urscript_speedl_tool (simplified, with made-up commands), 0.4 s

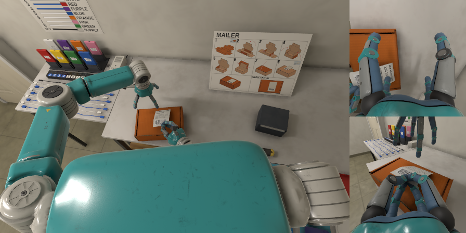R -147 780 384, -64 18 75, 62 69 36, 0, tips 0 -5 122, 6 0 122, 0 6 123, -6 0 122. L -233 748 525, -14 98 15, -70 -21 68, 126, tips 0 73 123, 73 0 123, 0 -73 123, -73 0 123. Base. Camera 1653, -11 87 48, 99 13 0

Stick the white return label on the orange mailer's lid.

right: speedl(in_tool([-0.008, 0.009, 0.004, 0.00, 0.00, 0.00]), a=5)
right: rq_move(254)
right: set_thumb([0.000, 0.000, 0.000])
right: set_index([0.000, 0.000, 0.000])
right: set_middle([0.000, 0.002, 0.003])
right: set_ring([0.001, -0.001, -0.003])
left: speedl(in_tool([-0.019, -0.050, 0.077, 0.00, 0.00, 0.00]), a=5)
left: rq_move(0)
left: set_thumb([0.000, 0.000, 0.000])
left: set_index([0.000, 0.000, 0.000])
left: set_middle([0.000, 0.000, 0.000])
left: set_ring([0.000, 0.000, 0.000])
set_base([0.000, 0.000, 0.000])
